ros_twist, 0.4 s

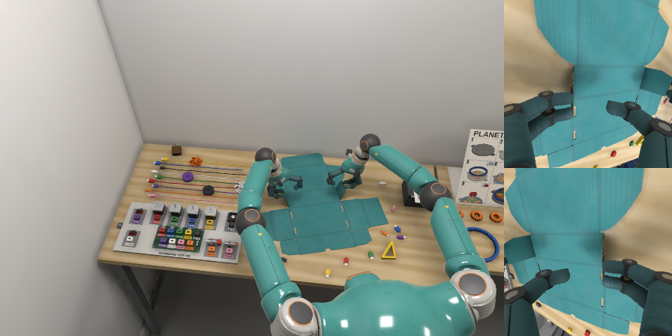R 643 -82 70, -1 37 -93, -1 -93 -37, 41, tips 0 -32 130, 12 26 128, -12 25 129. L 646 116 70, -1 -39 -92, -1 -92 39, 42, tips 0 32 129, 12 -27 129, -12 -26 129. Base. Camera -347 367 1406, 65 -7 -76, -15 -99 -3

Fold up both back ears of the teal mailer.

right_twist: {linear: {x: 0.000, y: 0.013, z: 0.015}, angular: {x: 0.67, y: -0.01, z: -0.01}}
right_gripper: {position: 0.047}
right_thumb: {thumb_x: 0.000, thumb_y: 0.000, thumb_z: 0.000}
right_index: {index_x: 0.000, index_y: 0.012, index_z: 0.005}
right_middle: {middle_x: 0.000, middle_y: 0.011, middle_z: 0.004}
left_twist: {linear: {x: 0.001, y: -0.012, z: 0.015}, angular: {x: -0.67, y: 0.01, z: 0.01}}
left_gripper: {position: 0.046}
left_thumb: {thumb_x: 0.000, thumb_y: 0.000, thumb_z: 0.000}
left_index: {index_x: 0.000, index_y: -0.010, index_z: 0.003}
left_middle: {middle_x: 0.000, middle_y: -0.010, middle_z: 0.004}
cmd_vel: {linear: {x: 0.000, y: 0.000}, angular: {z: 0.000}}
